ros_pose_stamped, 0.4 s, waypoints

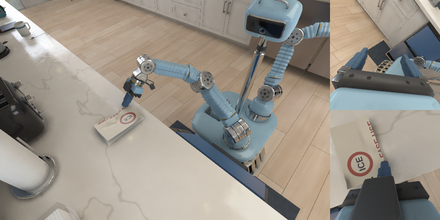R -374 -586 936, -14 -64 -76, -98 22 0, 0. L 380 294 964, 35 -73 -59, -74 -60 30, 94. Camera 224 -837 1591, -49 41 -76, 71 70 -8
right_pose: {position: {x: -0.3738, y: -0.5857, z: 0.9360}, orientation: {x: 0.585, y: -0.732, z: 0.220, w: 0.272}}
right_gripper: {position: 0.0000}
left_pose: {position: {x: 0.3804, y: 0.2935, z: 0.9641}, orientation: {x: 0.831, y: -0.325, z: 0.330, w: 0.308}}
left_gripper: {position: 0.0940}

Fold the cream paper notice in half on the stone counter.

right_pose: {position: {x: -0.3562, y: -0.5940, z: 0.9698}, orientation: {x: 0.585, y: -0.732, z: 0.219, w: 0.272}}
left_pose: {position: {x: 0.3807, y: 0.2938, z: 0.9640}, orientation: {x: 0.831, y: -0.325, z: 0.329, w: 0.308}}
